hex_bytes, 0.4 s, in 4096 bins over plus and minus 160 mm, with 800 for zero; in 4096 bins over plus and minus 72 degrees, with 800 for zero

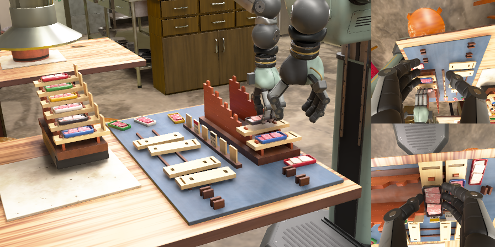R 208 500 1372, 0 100 0, 40 0 -92, 36, tips 0 -28 145, 23 26 146, 0 26 146, -23 26 146. L 227 383 1057, -5 97 25, -98 0 -17, 53, tips 0 36 144, 23 -34 146, 0 -34 146, -23 -34 146. Base. Camera 616, -2 35 94, 100 5 0

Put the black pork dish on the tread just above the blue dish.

7F780687A8017F480FD4F800800800800800800800800800800800800800800800800800800943800800800800800800800800800800800800800800800
